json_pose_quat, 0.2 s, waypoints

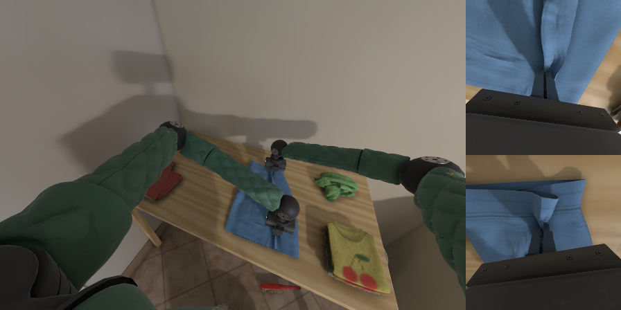R 838 -43 819, 0 2 -100, 7 -100 -2, 4. L 500 -82 818, 0 2 -100, -8 -100 -2, 2. Base. Camera 148 21 1553, 73 19 -66, 25 -97 0
{"right": {"position": [0.838, -0.043, 0.819], "rotation": [0.009, -0.999, -0.036, -0.001], "gripper": 0.004}, "left": {"position": [0.500, -0.082, 0.818], "rotation": [0.010, -0.999, 0.040, 0.002], "gripper": 0.002}, "base": [0.000, 0.000, 0.000]}

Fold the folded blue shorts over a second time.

{"right": {"position": [0.837, -0.057, 0.833], "rotation": [0.069, -0.997, -0.036, 0.000], "gripper": 0.000}, "left": {"position": [0.498, -0.100, 0.834], "rotation": [0.071, -0.997, 0.040, 0.001], "gripper": 0.000}, "base": [0.000, 0.000, 0.001]}
